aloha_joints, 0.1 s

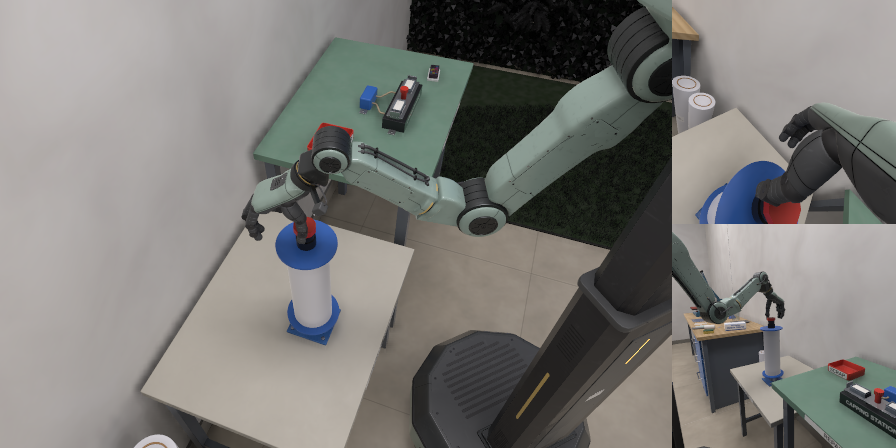R joints -65 24 100 -3 -88 4, 337 573 429, -1 -1 -100, 51 86 -1, 76, tips 30 5 149, 31 100 150, 8 100 150, -13 48 79. Torso joints 761. Base. Camera -366 730 1300, 59 -25 -77, -41 -91 -2
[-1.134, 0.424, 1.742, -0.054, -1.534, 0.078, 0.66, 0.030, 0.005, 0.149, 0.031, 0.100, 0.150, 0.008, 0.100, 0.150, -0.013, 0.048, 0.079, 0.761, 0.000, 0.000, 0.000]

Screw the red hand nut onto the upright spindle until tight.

[-1.097, 0.443, 1.706, -0.018, -1.510, 0.036, 0.56, 0.024, 0.017, 0.149, 0.031, 0.100, 0.150, 0.008, 0.100, 0.150, -0.013, 0.048, 0.079, 0.761, 0.000, 0.000, -0.001]
